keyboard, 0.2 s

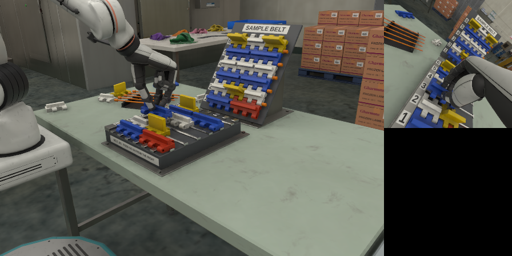R -119 293 941, 3 100 4, 72 -4 69, 6, tips 21 53 176, 34 80 178, 9 80 178, -14 60 80, -31 60 72. Base. Camera 402, -1 37 93, 100 3 0

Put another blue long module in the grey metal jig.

> a1 f5 s1 x6
